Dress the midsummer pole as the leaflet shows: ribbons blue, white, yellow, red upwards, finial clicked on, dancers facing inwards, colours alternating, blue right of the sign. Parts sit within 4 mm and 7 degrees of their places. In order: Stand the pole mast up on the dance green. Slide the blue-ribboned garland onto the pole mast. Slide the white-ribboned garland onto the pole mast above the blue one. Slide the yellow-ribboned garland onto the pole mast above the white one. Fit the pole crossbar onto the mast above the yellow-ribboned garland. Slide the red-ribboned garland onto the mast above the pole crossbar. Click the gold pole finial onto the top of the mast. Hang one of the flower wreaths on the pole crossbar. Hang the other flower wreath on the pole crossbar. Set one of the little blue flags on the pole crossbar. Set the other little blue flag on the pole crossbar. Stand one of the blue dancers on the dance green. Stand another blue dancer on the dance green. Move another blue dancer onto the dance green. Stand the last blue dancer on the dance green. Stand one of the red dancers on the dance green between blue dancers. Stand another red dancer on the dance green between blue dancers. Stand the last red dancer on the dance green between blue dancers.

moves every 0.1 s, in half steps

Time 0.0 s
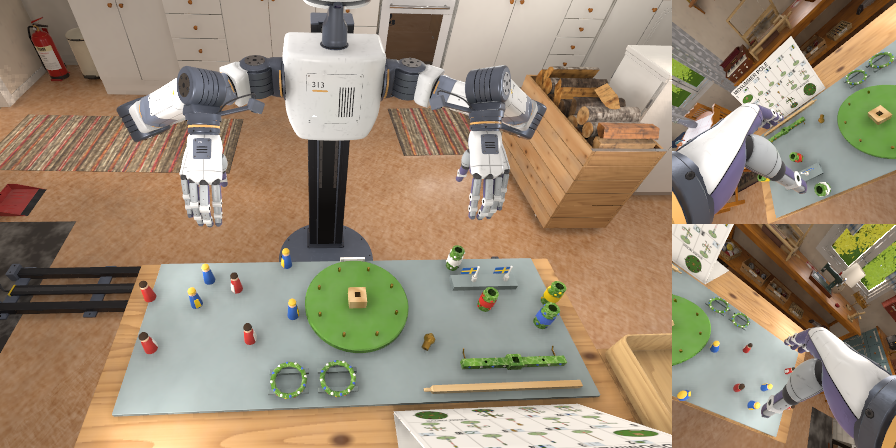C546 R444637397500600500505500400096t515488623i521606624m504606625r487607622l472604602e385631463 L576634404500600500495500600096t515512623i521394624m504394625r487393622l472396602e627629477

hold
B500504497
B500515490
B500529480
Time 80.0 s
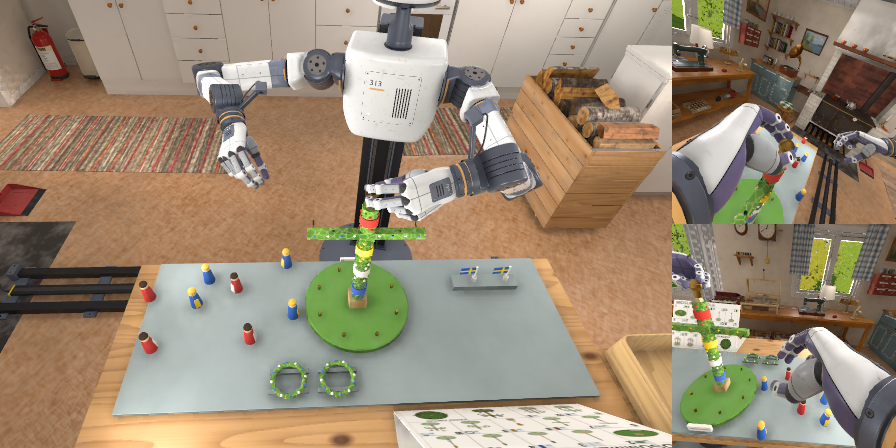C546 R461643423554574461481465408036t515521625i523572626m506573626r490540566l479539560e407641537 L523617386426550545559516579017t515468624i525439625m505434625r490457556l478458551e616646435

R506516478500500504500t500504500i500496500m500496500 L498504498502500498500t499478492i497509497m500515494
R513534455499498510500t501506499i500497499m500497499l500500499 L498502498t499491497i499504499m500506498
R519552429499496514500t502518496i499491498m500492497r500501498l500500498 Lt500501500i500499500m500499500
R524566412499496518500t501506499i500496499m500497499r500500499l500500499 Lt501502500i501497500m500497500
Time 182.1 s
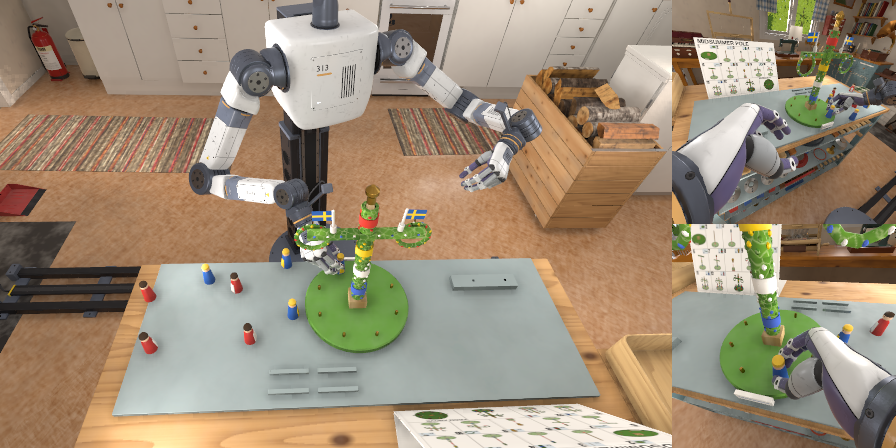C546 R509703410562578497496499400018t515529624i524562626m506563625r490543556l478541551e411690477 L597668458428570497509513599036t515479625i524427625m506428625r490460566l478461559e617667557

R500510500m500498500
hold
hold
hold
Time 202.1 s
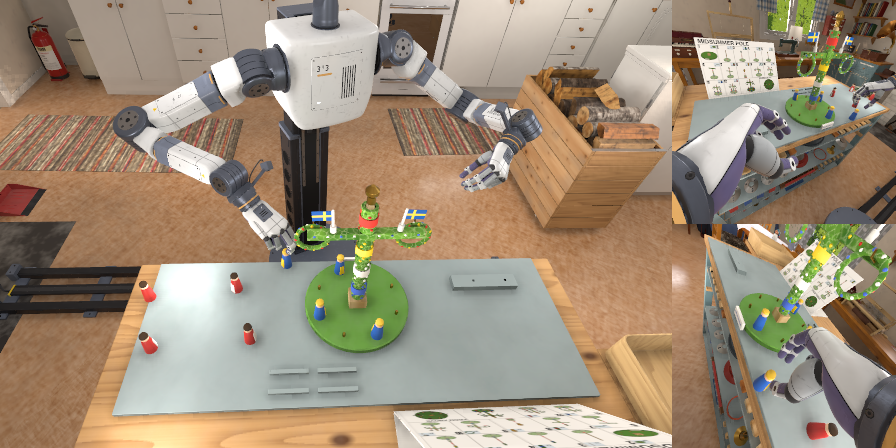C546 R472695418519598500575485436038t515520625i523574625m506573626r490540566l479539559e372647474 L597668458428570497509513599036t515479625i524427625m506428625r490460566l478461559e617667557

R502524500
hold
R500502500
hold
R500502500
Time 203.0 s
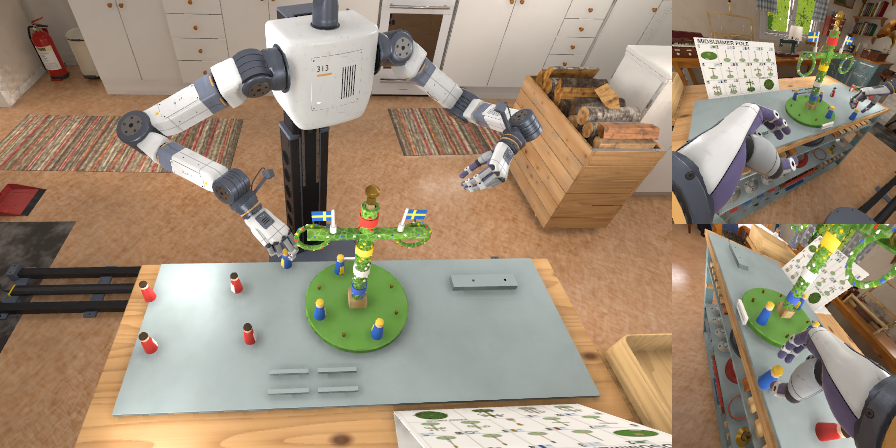C546 R472701418520598500575484435038t515520625i523574625m506573626r490540566l479539559e373650475 L597668458428570497509513599036t515479625i524427625m506428625r490460566l478461559e617667557

R502534500
R504536498
R504530500
R504524500t500507500i500495500m500494500
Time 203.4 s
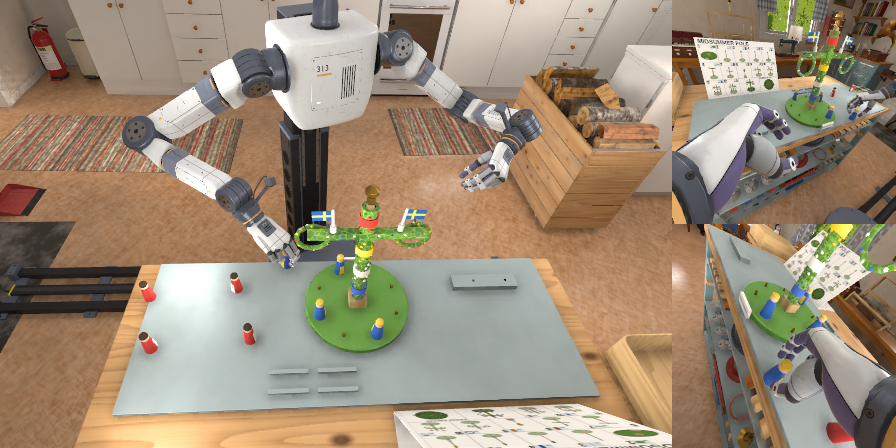C546 R473708418520598500575484435038t515521625i523573625m506573626r490540566l479539559e375655476 L597668458428570497509513599036t515479625i524427625m506428625r490460566l478461559e617667557

R502512500
Ri500495500m500494500
Rt500506500i500495500m500494500
Rt500505500i500495500m500494500
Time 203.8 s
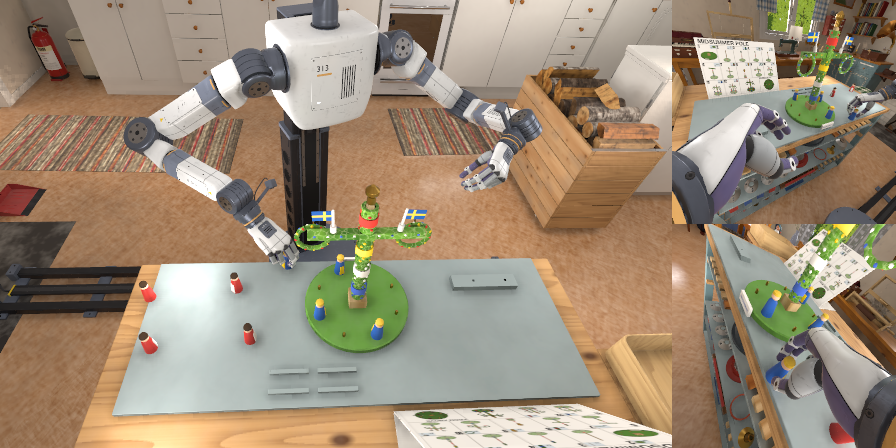C546 R473709418520598500575484435022t515529625i523567625m506565626r490540566l479539559e376656476 L597668458428570497509513599036t515479625i524427625m506428625r490460566l478461559e617667557

Rt500505500i500495500m500494500
Rt500501499i500495500m500499499
Rt500503499i500499500m500498499
Rt500508498i500498499m500496498r500500499
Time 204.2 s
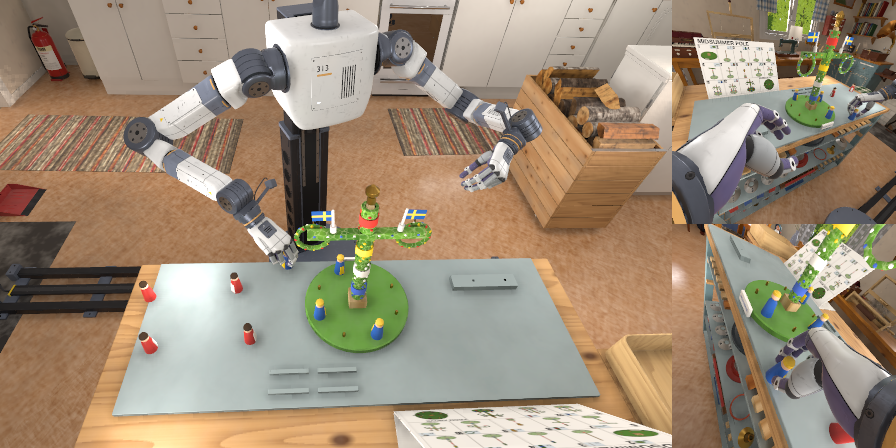C546 R473709418520598500575484435020t515529625i524564626m506564626r490540566l479539559e376656476 L597668458428570497509513599036t515479625i524427625m506428625r490460566l478461559e617667557

Rt501513497i500497499m500494499r500500497l500500497
Rt501511497m500495498l501500497
Rr500500497
Rt500509498i499496499r500500497l501501498
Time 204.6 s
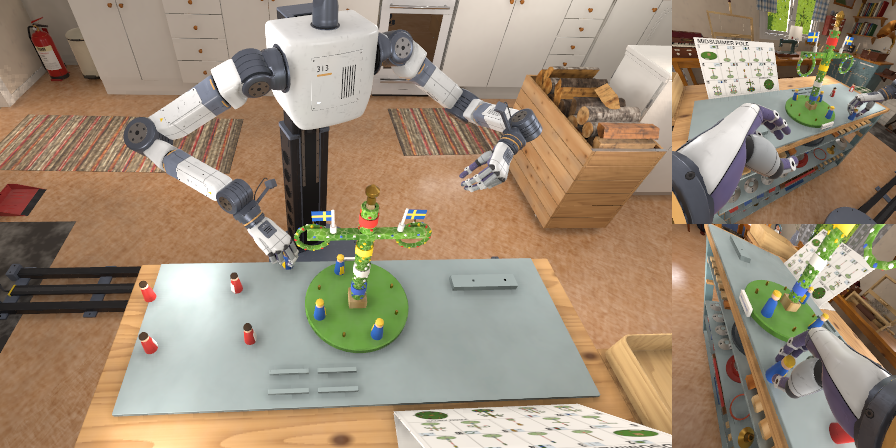C546 R473709418520598500575484435018t516531624i524564626m506563626r490540563l479539557e376656476 L597668458428570497509513599036t515479625i524427625m506428625r490460566l478461559e617667557

R500496500t500508498l500500498
R500476500r500500497l500500498
R502456500t500508498i499497499r500500497l500500498
R508446497t500507498m500496499r500501498l500501498
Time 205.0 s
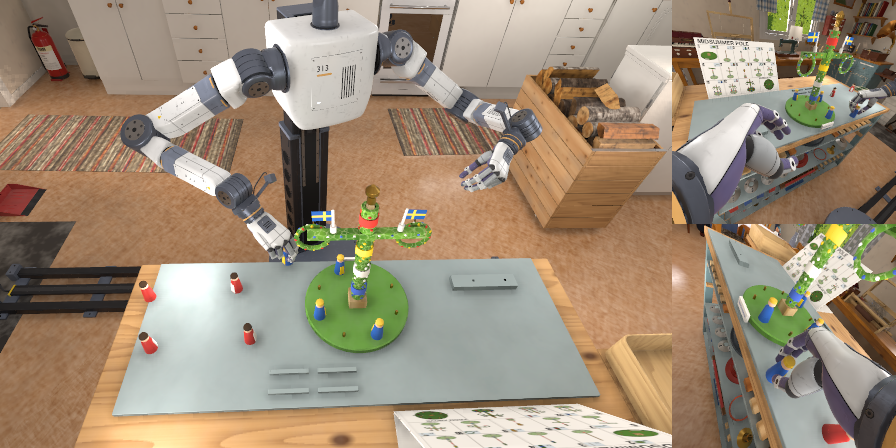C546 R473703418520598500574484435018t515531625i524564626m506563625r490540559l479540554e375653475 L597668458428570497509513599036t515479625i524427625m506428625r490460566l478461559e617667557

R519442489502502500500
R536440479502504498500r499502499
R550442474500506498500
R564448477500506500500
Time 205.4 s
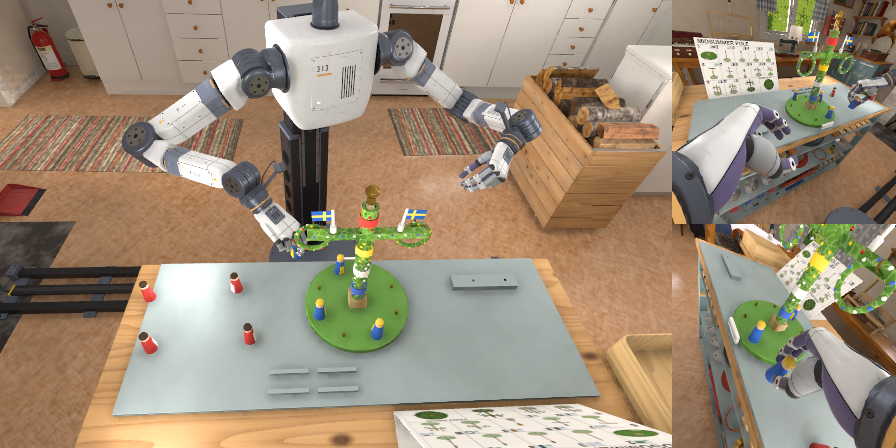C546 R482691413521598500572484433018t515531625i523564625m506563626r490542558l479541553e378654467 L597668458428570497509513599036t515479625i524427625m506428625r490460566l478461559e617667557

R573460485500506500500
R581472492498506500500
R585480496498506500500r500500501
R586486500
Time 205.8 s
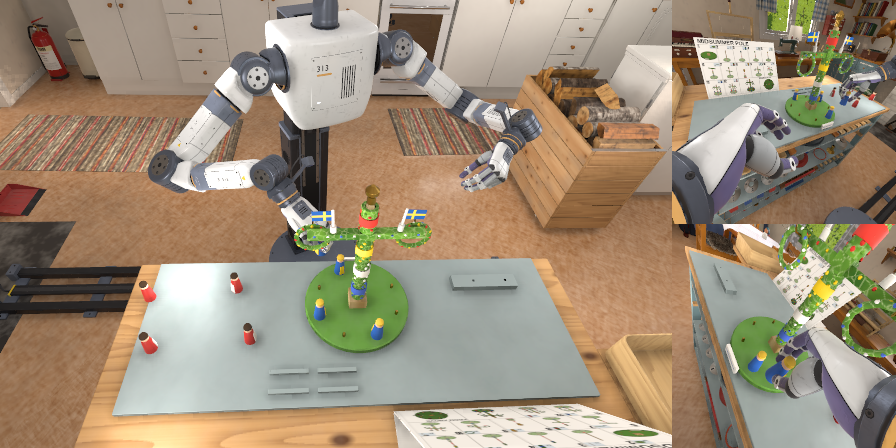C546 R499685412521598498569484430018t515531625i523564625m506563626r490542559l478541553e395668456 L597668458428570498509513599036t515479625i524427625m506428625r490460566l478461559e617667557

R588490502500504500500
R588492504500504500500
R588494504498504498500
R588498502498504500500
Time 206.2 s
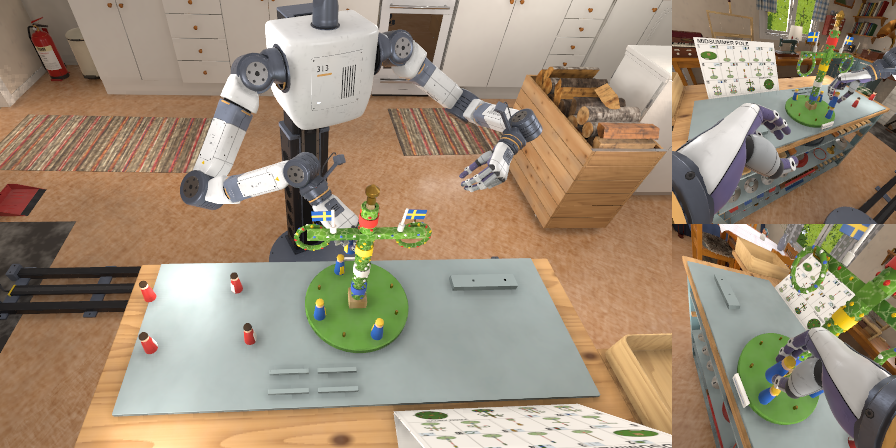C546 R518684412521598498567484428018t515531625i523564625m506563626r490542559l478541553e416677448 L597668458428570498509513599036t515479625i524427625m506428625r490460566l478461559e617667557

R586504498498506500500
R585510490498506500500
R580518480500506500500
R571530467500506500500t500508498r500500499
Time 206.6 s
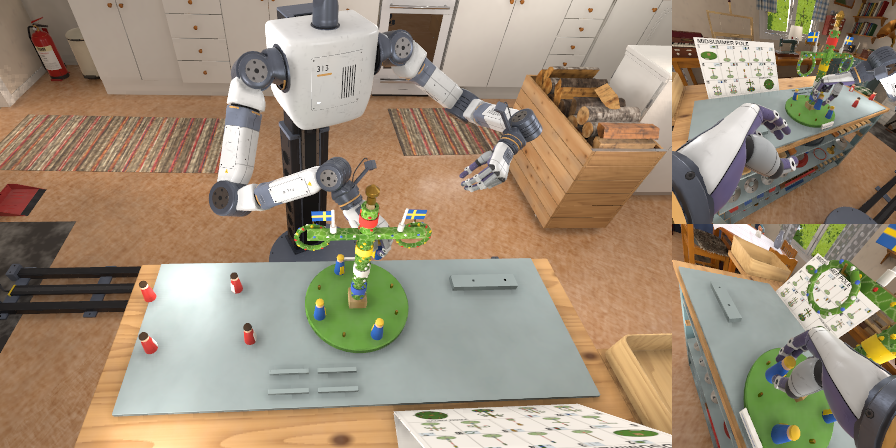C546 R535687409520598497564484425018t515531625i523564625m506563626r490542559l478541553e435681445 L597668458428570497509513599036t515479625i524427625m506428625r490460566l478461559e617667557

R557540454498508500500t500509498i500496499m500495498
R542544449498508500500r500501498l500500499
R532546452498508500500l500501499
R518542467t501509498i499496499
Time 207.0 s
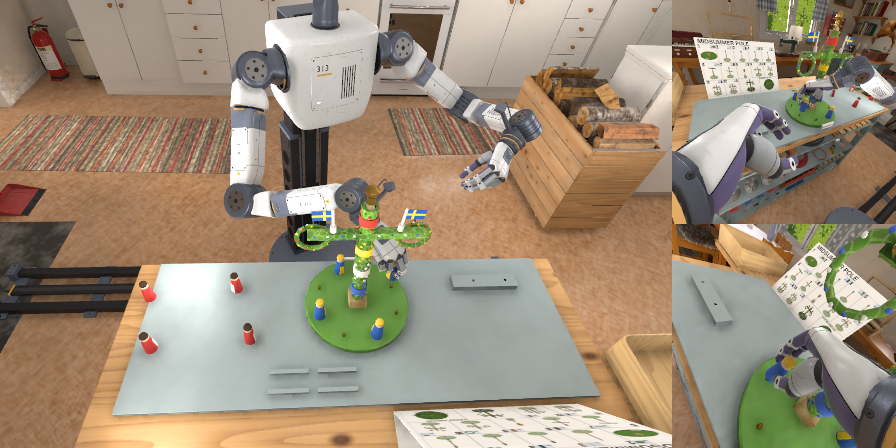C546 R544696399519598495560484422018t515531625i524564625m506563626r490543557l478541552e445682444 L597668458428570497509513599036t515479625i524427625m506428625r490460566l478461559e617667557

R507536486498502500500
R498522496
hold
hold
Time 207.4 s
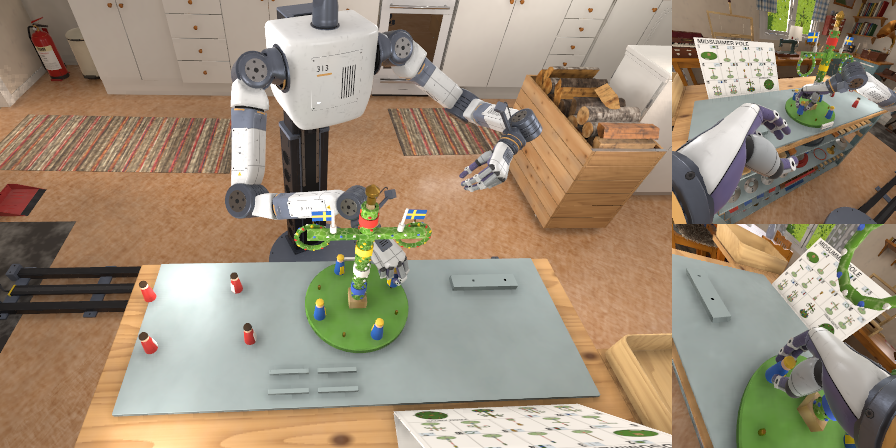C546 R545699398519598494560483422018t516531625i524564625m506563626r490543557l478542552e446683446 L597668458428570497509513599036t515479625i524427625m506428625r490460566l478461559e617667557

Rt500508498i499497499m500496499
Rt500507498m500497499
R500504500502500502500r500499501l501499501
R500508498502502504500
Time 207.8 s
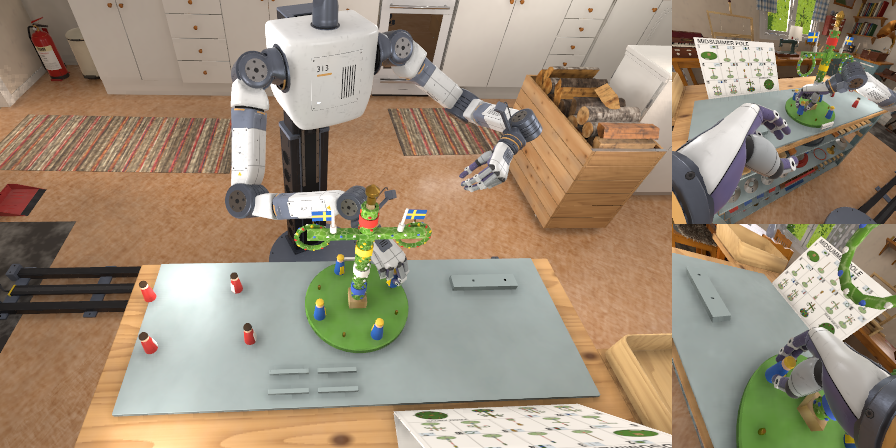C546 R544700398519598494560484422018t515531625i523564625m506563626r490542558l478541552e446683446 L597668458428570497509513599036t515479625i524427625m506428625r490460566l478461559e617667557

R502512498502502504500
R502512498502500502500
R500512500
R500510500
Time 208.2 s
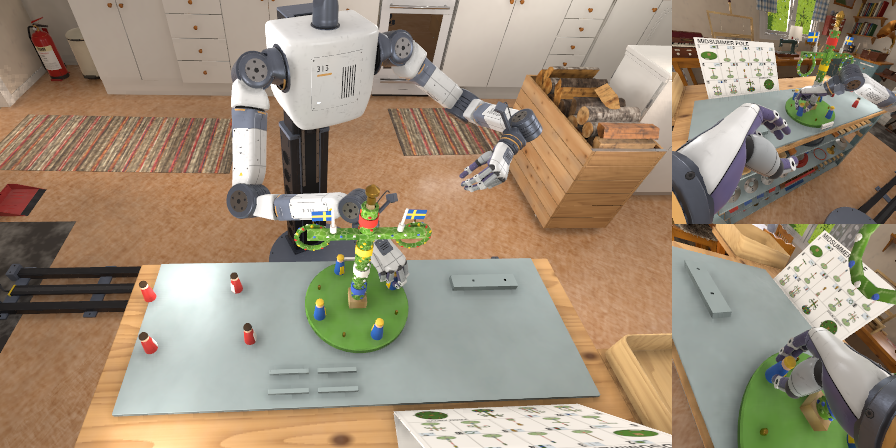C546 R545703398517598495560486421018t515531625i523564625m506563626r490542558l479541553e446683446 L597668458428570497509513599036t515479625i524427625m506428625r490460566l478461559e617667557

R498512500
R500508500
hold
hold
hold
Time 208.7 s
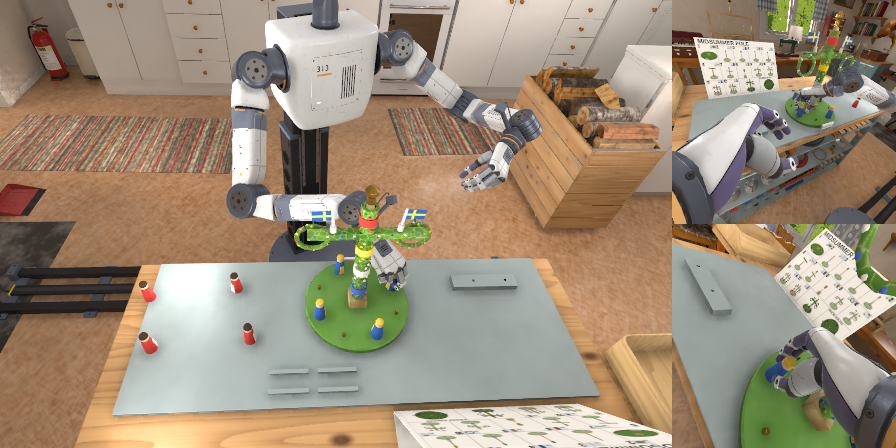C546 R545704398517598495560486421018t515531625i523564625m506563626r490542558l479541553e446683446 L597668458428570497509513599036t515479625i524427625m506428625r490460566l478461559e617667557

Rt500504499i500498499m500498499
R500500500500502500500t500501500i500499500m500499500
Rt500498500i500502500m500502500
R500500500500500500500t500497500i500504500m500504500
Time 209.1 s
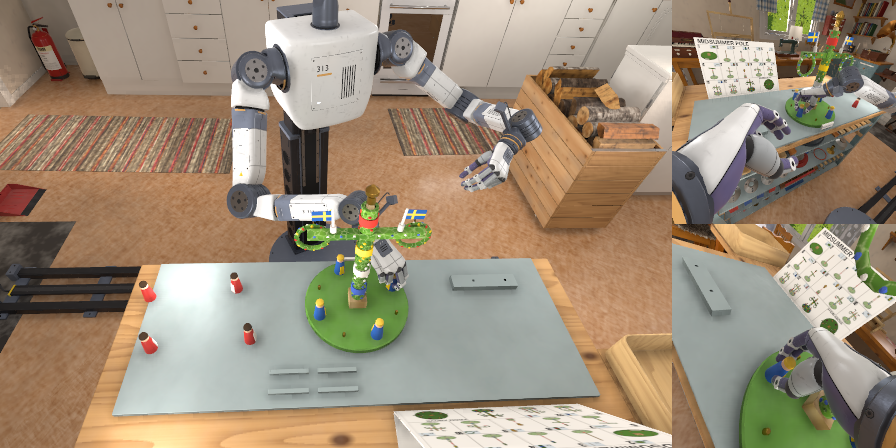C546 R545704398517598495559486421021t515529625i524565625m506564626r490542558l479541553e446684446 L597668458428570497509513599036t515479625i524427625m506428625r490460566l478461559e617667557

Rt500493500i500507500m500507500r500500501l500500501
R500496500t500492500i500508500m500508500r500499504
R496476502i500504500r500499505l500499502
R492452505498498498500i500502500r500499505l501498503
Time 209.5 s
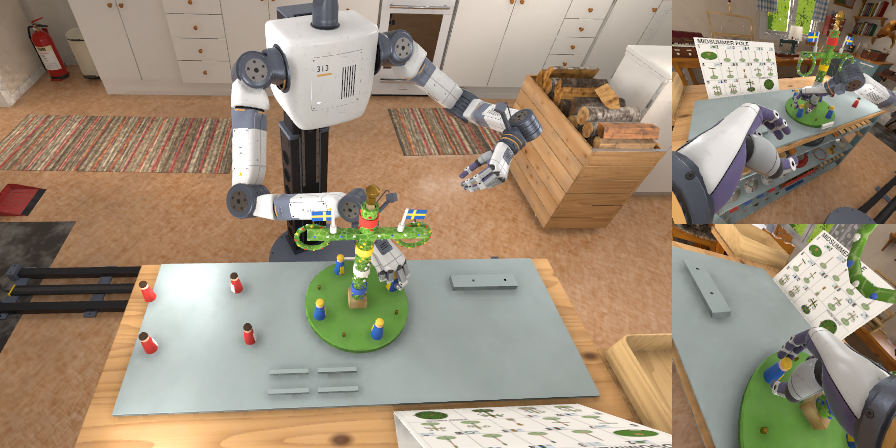C546 R544701398517598495560485421036t515521625i524572625m506573626r490541562l478540554e446683446 L597668458428570497509513599036t515479625i524427625m506428625r490460566l478461559e617667557

R489432515493496487500i500501500r500499503l501498503
R484424529488494477500r500500502l501499503
R469430536486496471500r500500502l500500502
R451448537488498471500
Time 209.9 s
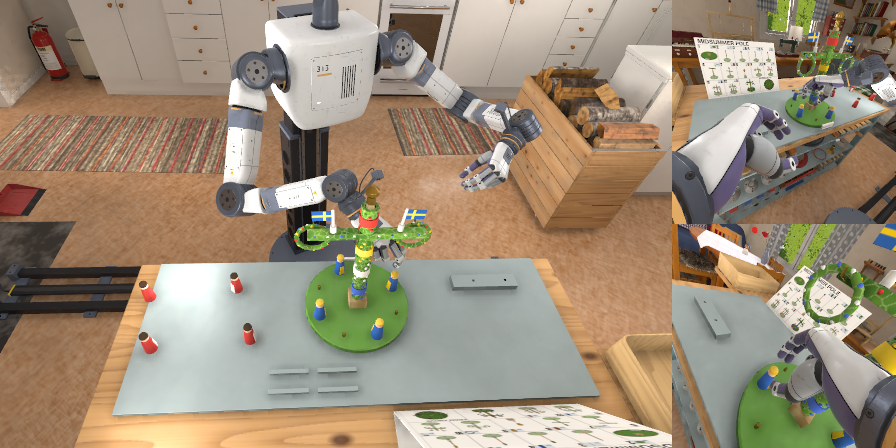C546 R540686404534593487558469425038t515521625i524573625m506573626r490540566l479539558e439684448 L597668458428570497509513599036t515479625i524427625m506428625r490460566l478461559e617667557

R417474536496504472500l500500501e392510550
R385496534502510474500l500500501e363500566
R366514528507512480500l500500501e350484577
R360524518513514485500
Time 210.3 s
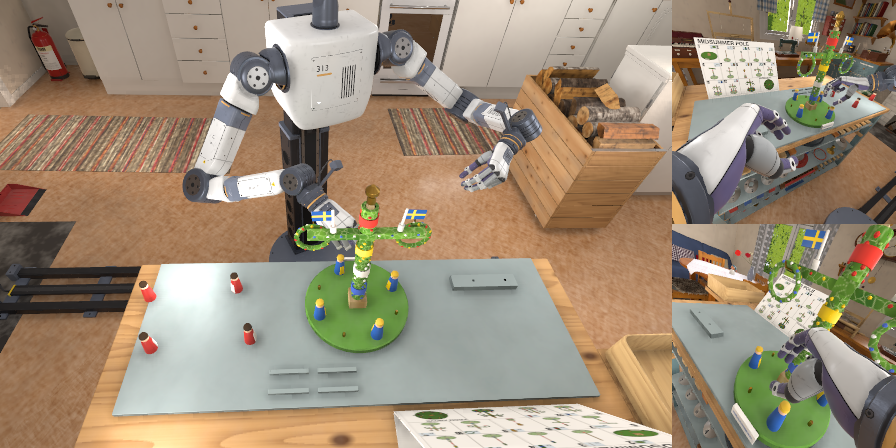C546 R516685410548587486547461421038t515521625i524573625m506573626r490540566l479539559e412684461 L597667458428570497509513599036t515479625i524427625m506428625r490460566l478461559e617667557

R362528500517516489500
R363526478519516491500
R373522451519516493500
R381518429520516497500
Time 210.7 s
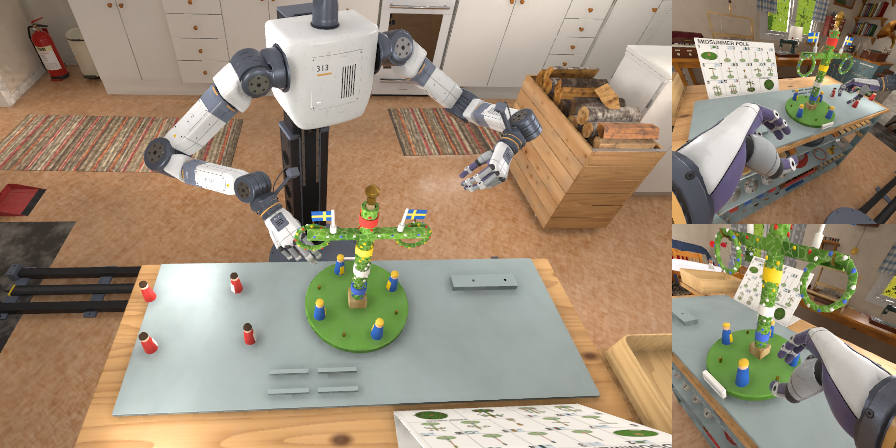C546 R488690404552585491535470411038t515521625i524573625m506573626r490540566l479539559e386669473 L597667458428570497509513599036t515479625i524427625m506428625r490460566l478461559e617667557

R392514412522514500500
R401510399522514502500
R410508389520514503500
R414506384520514505500
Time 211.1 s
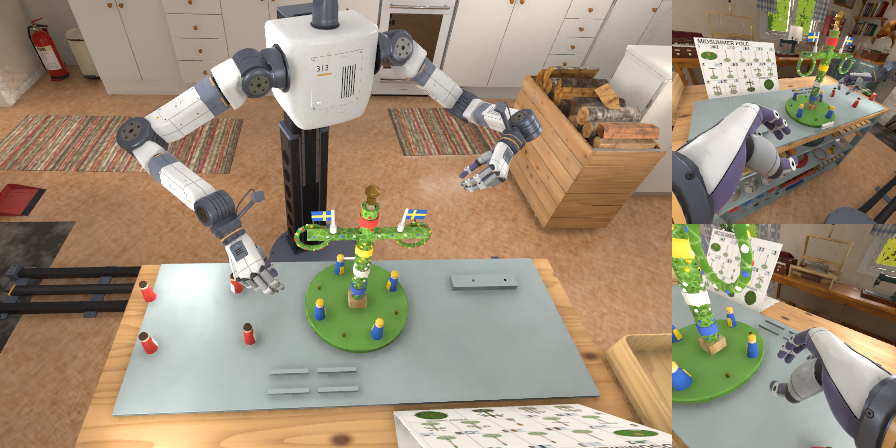C546 R468692383550586500526485405038t515521625i524573625m506573626r490540566l479539559e377650465 L597668458428570497509513599036t515479625i524427625m506428625r490460566l478461559e617667557

R416506384520514505500
R422506390520512503500
R438508411516510501500
R459512435512508503500
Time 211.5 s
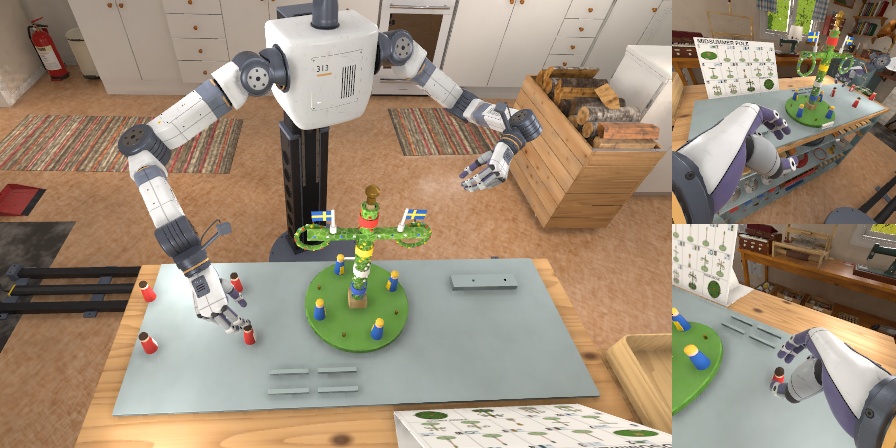C546 R453693362549587507518498402038t515521625i524573625m506573626r490540566l479539559e382649455 L597668458428570497509513599036t515479625i524427625m506428625r490460566l478461559e617667557

R482524467
R501532490502502502500
R506526502
hold
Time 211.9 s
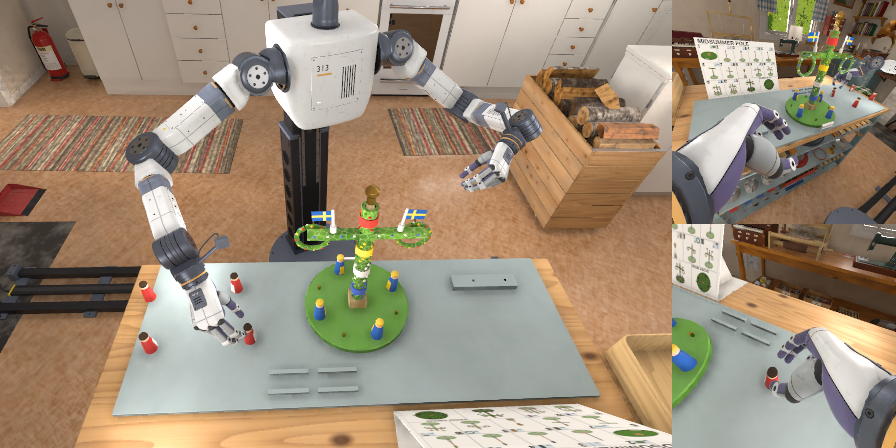C546 R452698359548587508517500401038t515521625i524573625m506573626r490540566l479539559e387653453 L597668458428570497509513599036t515479625i524427625m506428625r490460566l478461559e617667557

R500502500
hold
R500502500
R502508500
R504518500
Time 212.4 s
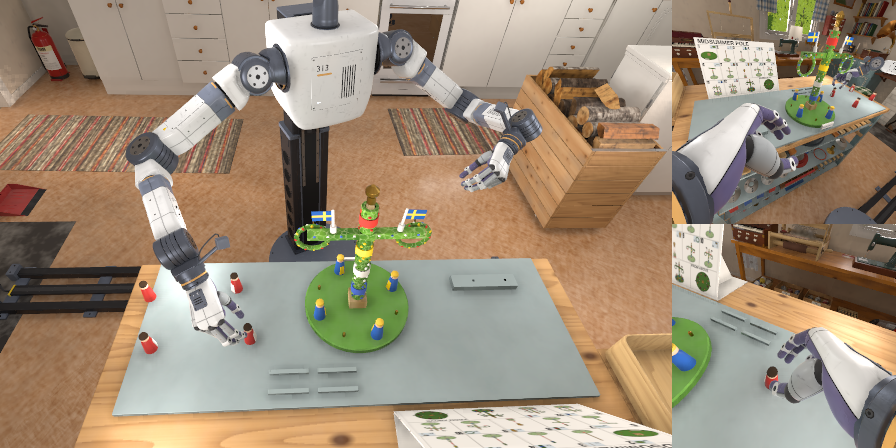C546 R452699359548587508517500401038t515521625i524573625m506573626r490540566l479539559e387653453 L597668458428570497509513599036t515479625i524427625m506428625r490460566l478461559e617667557

R504524500
R504528500
R508534501
R512536501
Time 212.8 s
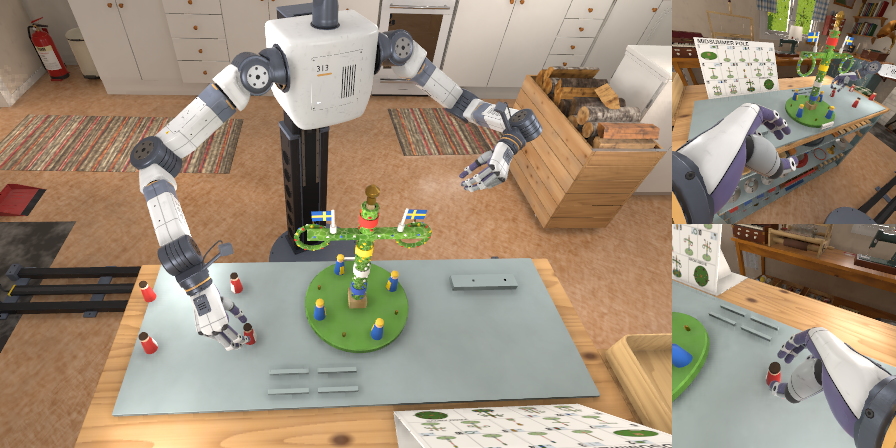C546 R453705360548587508517500401038t515521625i524573625m506573626r490540566l479539559e389657453 L597668458428570497509513599036t515479625i524427625m506428625r490460566l478461559e617667557

R510528501
R508520501t500506499i500495500m500494499
R504510500
R502504500500502498500t500506500i500495500m500494500
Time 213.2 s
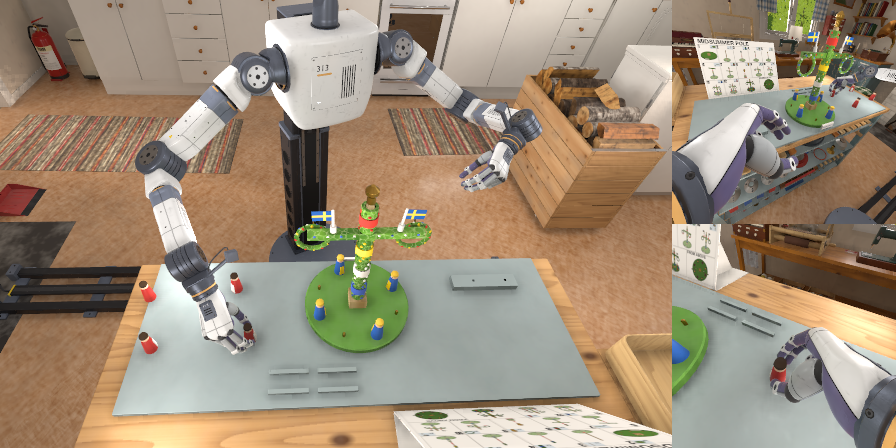C546 R455710360548587508517500401030t515524624i524570625m506569625r490540566l479539559e390659453 L597668458428570497509513599036t515479625i524427625m506428625r490460566l478461559e617667557

Ri500495500m500495500
R500500500500500500500t500503500i500495500m500495500
Rt500504500i500495500m500495500
Rt500505500i500495500m500495500
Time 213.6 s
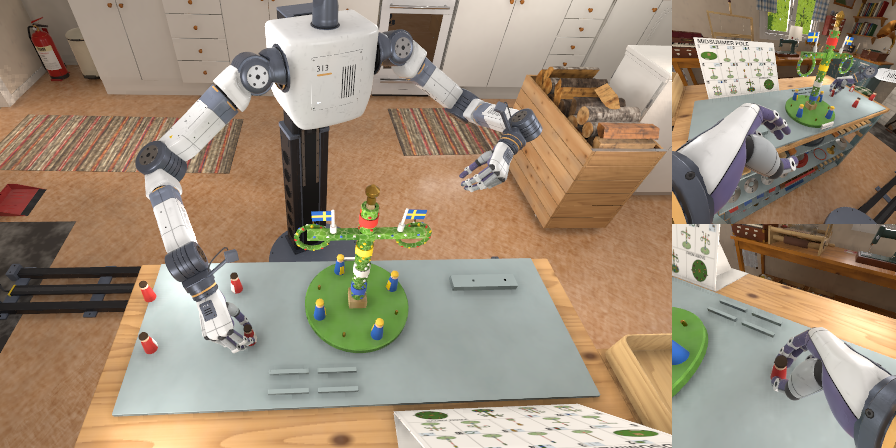C546 R455710360549587508516500401021t515528624i524564625m506563625r490540566l479539559e390659453 L597668458428570497509513599036t515479625i524427625m506428625r490460566l478461559e617667557

Rt499500500i500495500m500500499
Rt500502499i500499499m500499499
Rt500507498i499498499m500497499r500500499
Rt501512497i499497499m500495499r500500497l501501498
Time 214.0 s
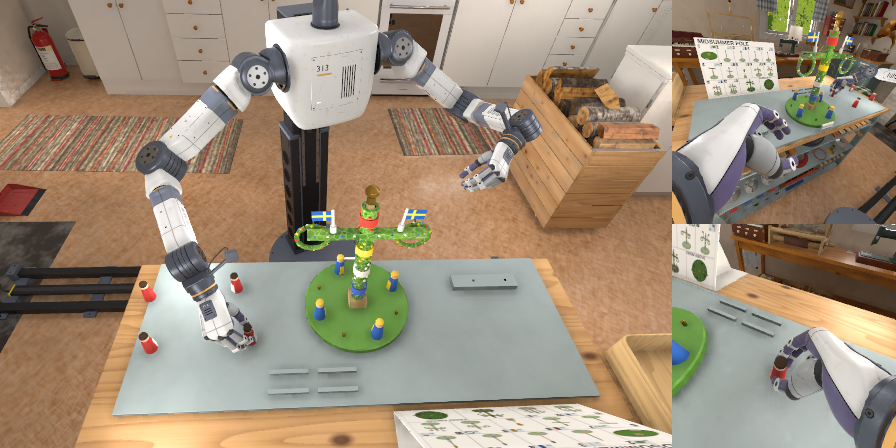C546 R455710360549587508516500401020t515528624i524563625m506562625r490540566l479539559e390659453 L597668458428570497509513599036t515479625i524427625m506428625r490460566l478461559e617667557

Rt501509498
Rr500500497l501501497
R500498500r500500497
R500476500l500500498
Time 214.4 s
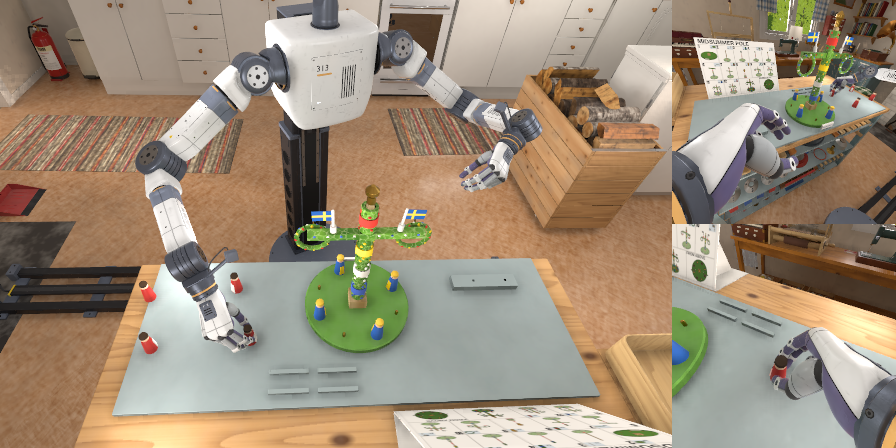C546 R455709360549587508516500401018t515529624i524563626m506562625r490540562l479540556e390659453 L597668458428570497509513599036t515479625i524427625m506428625r490460566l478461559e617667557

R502454502r500500497l500500498
R511450511500502500500
R524462522500504500500t500507498r500501497l500501498
R545476539500510500500l500501498
